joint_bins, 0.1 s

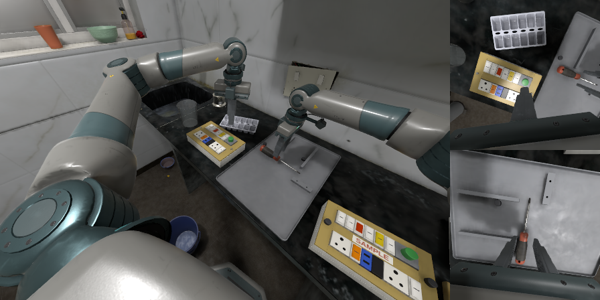R joints 93 2 -96 73 -86 82 -7, 650 101 906, 2 6 -100, -98 22 0, 44. L joints 97 52 -86 101 -84 99 -113, 602 328 1009, -1 0 -100, 30 -95 0, 0. Torso joints 659. Base. Camera 124 47 1387, 59 39 -71, 55 -84 0

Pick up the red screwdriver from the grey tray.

128 128 128 128 128 128 128 88 128 128 128 128 128 128 128 1 128 128 128 128
